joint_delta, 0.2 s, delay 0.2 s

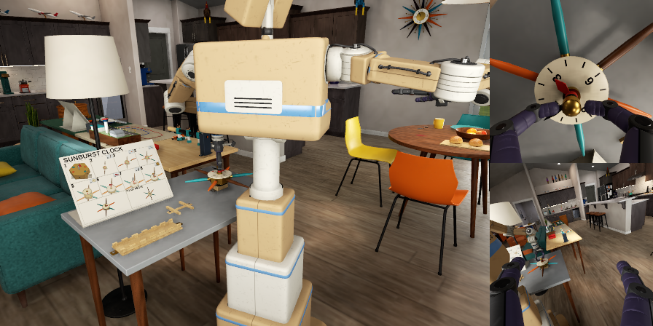R joints 105 123 -100 101 -56 71 144, 235 -452 494, 54 83 -14, 79 -56 -27, 126, tips 0 -74 146, 0 74 147. L joints 37 51 -60 95 -77 -32 155, 299 358 109, 0 1 -100, -85 -53 0, 31, tips 0 24 130, 0 -23 131. Torso joints 697. Base. Camera -1069 -385 637, 87 38 -31, 40 -92 -2

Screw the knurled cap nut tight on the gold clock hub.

R500499499500500500500500 L521505465503515511482487t500493500i500506500
